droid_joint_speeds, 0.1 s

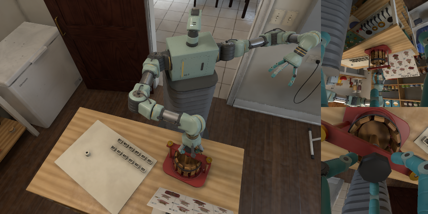R joints 105 27 -100 87 -110 106 -25, 544 -136 261, 0 -1 -100, -65 -76 1, 61, tips 0 -38 147, 34 19 147, -34 19 147. L joints 110 106 -77 109 -99 130 22, 257 467 362, 22 -54 -82, 65 71 -29, 142, tips 0 82 147, 71 -41 147, -71 -41 147. Torso joints 490. Base. Camera 978 -332 1279, -58 8 -81, 19 98 -4

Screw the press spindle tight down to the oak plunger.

[0.09, -0.02, -0.18, 0.02, 0.17, -0.18, -2.08, 0.57, 0.000, 0.000, 0.000, 0.000, 0.000, 0.000, 0.000, 0.000, 0.000, 0.00, 0.00, 0.00, 0.00, 0.00, 0.00, 0.00, 0.00, 0.000, 0.000, 0.000, 0.000, 0.000, 0.000, 0.000, 0.000, 0.000, 0.000, 0.000, 0.000, 0.00]
